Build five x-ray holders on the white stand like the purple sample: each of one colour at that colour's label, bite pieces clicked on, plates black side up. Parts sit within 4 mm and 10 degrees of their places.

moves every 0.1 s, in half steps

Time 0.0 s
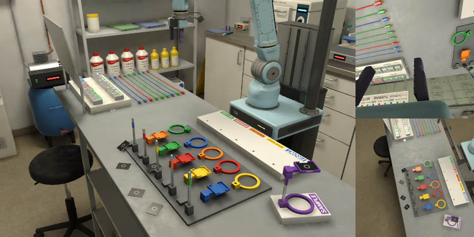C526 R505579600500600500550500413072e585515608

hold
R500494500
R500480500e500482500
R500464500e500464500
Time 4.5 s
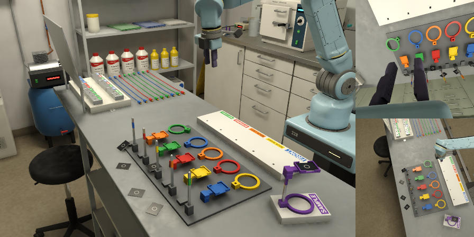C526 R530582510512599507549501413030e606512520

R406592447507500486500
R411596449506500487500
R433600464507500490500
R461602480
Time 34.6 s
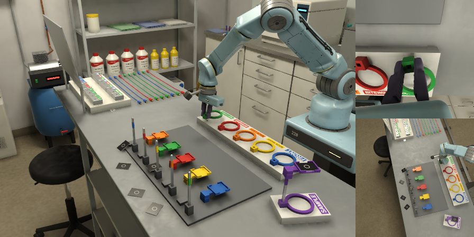C526 R530642544491599492437500578017e579536508

R514502513500544500500e503508475
R507500508500524500500
hold
hold
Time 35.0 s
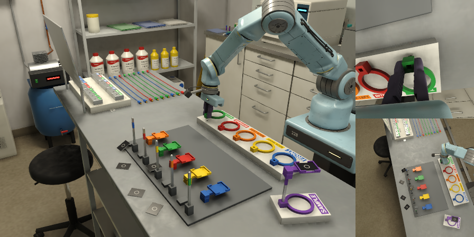C526 R531642546489599494450500587017e579537505

hold
R500510500
R502518501
R501518503
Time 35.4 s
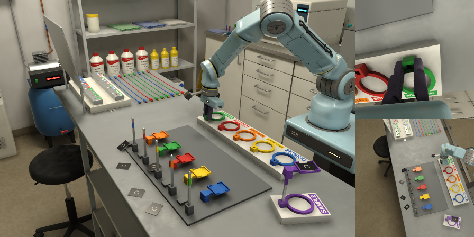C526 R531644546490599494450500587017e578538505

R501512503500500500510
R500506500500500500507
hold
hold
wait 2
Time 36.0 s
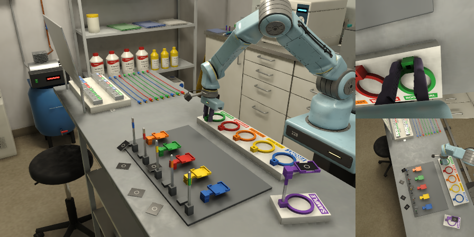C526 R531645546490599494450500587024e578539505

R499484502
R496464503500500500496
R490434498499500502500
R477410487
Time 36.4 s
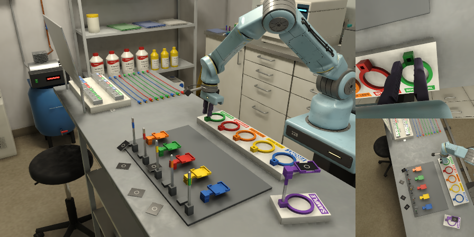C526 R530637546489599493450500587020e581535505

R452400466498500504500
R426408446497500507500
R404438431496500509500
R391466422495500511500
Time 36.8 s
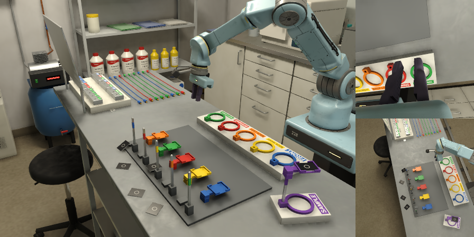C526 R515618536484598491450500587020e586532501

R386488418493500510500
R385498415493500510500
R384502417495500511500
R388504419494500513500
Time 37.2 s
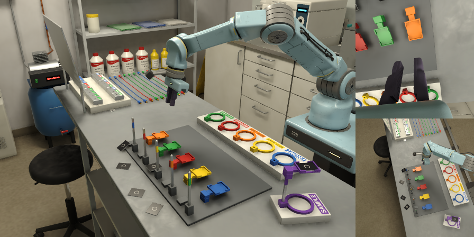C526 R493616520478597488450500587020e576545498

R398502426492500512500
R407502434493500510500
R416502443496500509500
R428502451496500509500
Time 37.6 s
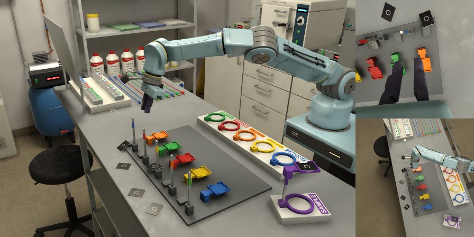C526 R469616504471594484451499587020e565561500

R442502459
R464504474496500505500
R480506486
hold
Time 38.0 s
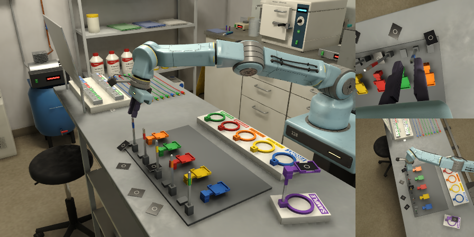C526 R461616498468593482451500587020e559572505

hold
hold
hold
R498514499
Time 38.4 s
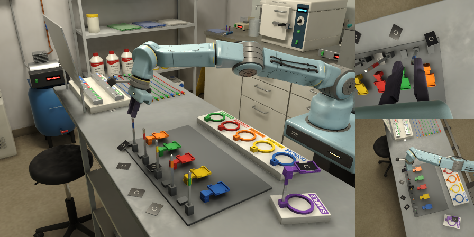C526 R461616497467593482451500587020e559572506

R499528497
R501532498
R502526496
R501522498
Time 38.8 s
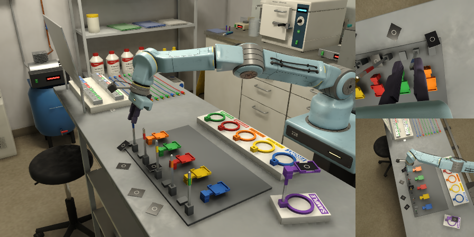C526 R461622497467593482451500587020e559573504

R501518498
R501510498
hold
hold
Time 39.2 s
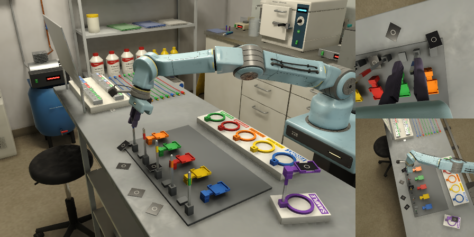C526 R461625497467593482451500587020e559574503

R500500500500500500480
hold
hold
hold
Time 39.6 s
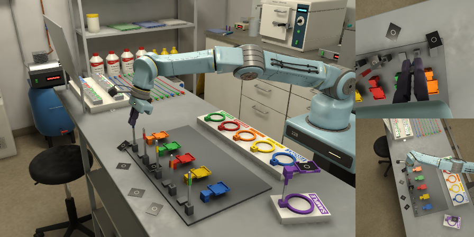C526 R461625497467593482451500587005e559574503

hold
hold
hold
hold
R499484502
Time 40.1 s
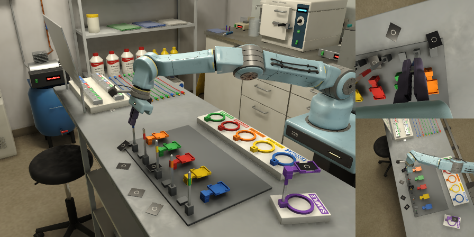C526 R461625497467593482451500587005e559574503

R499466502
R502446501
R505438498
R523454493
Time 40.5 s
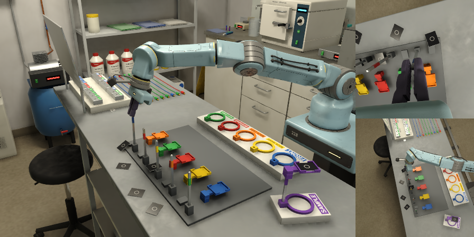C526 R461615497467593482451500587006e560571505

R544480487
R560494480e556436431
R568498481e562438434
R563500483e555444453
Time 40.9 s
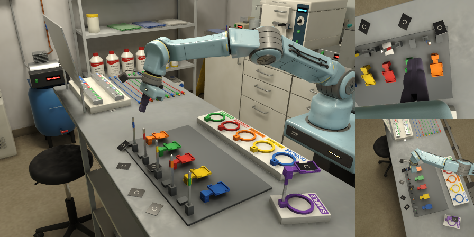C526 R473612493467593482451500587000e571557493

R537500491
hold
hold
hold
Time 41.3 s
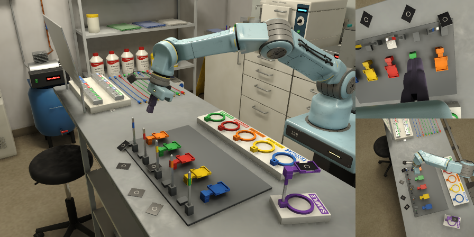C526 R478612492467593482451500587000e575553490

hold
hold
hold
R485502504500500500520
R466504511500498500500
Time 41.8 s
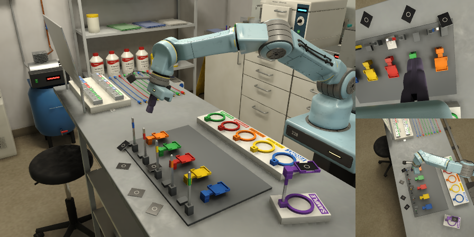C526 R477612492467593482451500587000e574554490

R448512517
R438516519500498500500
R439518518500496500500
R454516514
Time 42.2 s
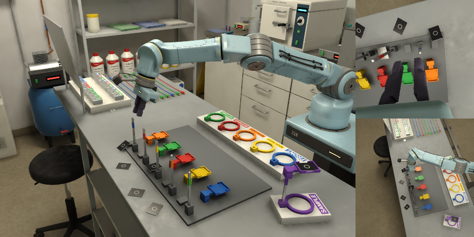C526 R464615496468593482449500586020e562567501

R471512511
hold
hold
hold
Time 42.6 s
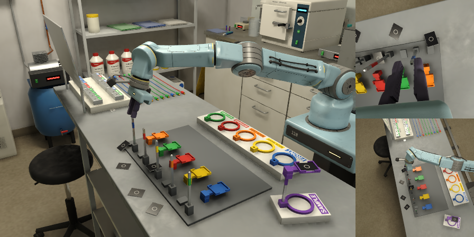C526 R461616498468593481449500586020e559572506

hold
R498514499
R501526498
R502532496
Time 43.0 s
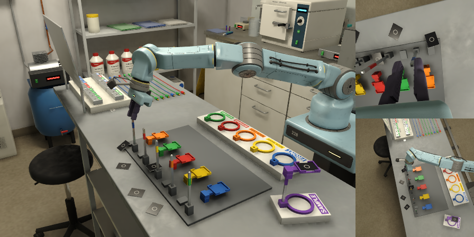C526 R461619497468593481449500586020e559573505

R502526496
R501524498
R501518498
R501510498
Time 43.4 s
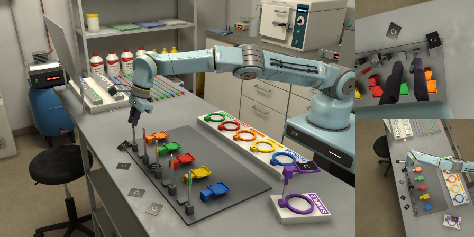C526 R461624497468593481449500586020e559574504

hold
hold
R500500500500500500480
hold
